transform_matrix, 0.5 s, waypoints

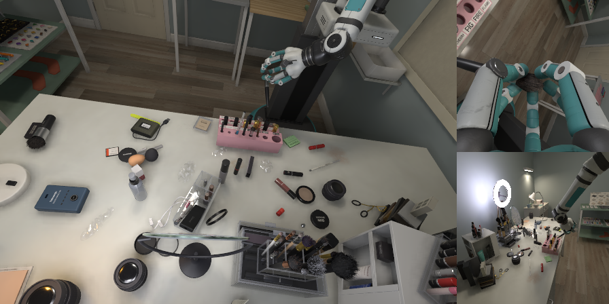R 457 -378 216, -30 -67 -68, -95 23 19, 28, tips 0 -24 147, 18 -7 146, 14 19 147, -12 16 146, -23 -7 147. Base. Camera 1195 -550 661, -60 8 -80, -6 99 14
matrix: -0.026 -0.954 -0.299 0.457 -0.707 0.229 -0.670 -0.378 0.707 0.194 -0.680 0.216; gripper: 0.028; thumb: 0.000 -0.024 0.147; index: 0.018 -0.007 0.146; middle: 0.014 0.019 0.147; ring: -0.012 0.016 0.146; little: -0.023 -0.007 0.147
base: 0.000 0.000 0.000

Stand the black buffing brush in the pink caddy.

matrix: 0.609 -0.790 -0.074 0.561 -0.219 -0.077 -0.973 -0.347 0.763 0.608 -0.220 0.255; gripper: 0.014; thumb: -0.001 -0.012 0.141; index: 0.009 -0.003 0.141; middle: 0.005 0.008 0.141; ring: -0.004 0.008 0.141; little: -0.007 -0.009 0.140
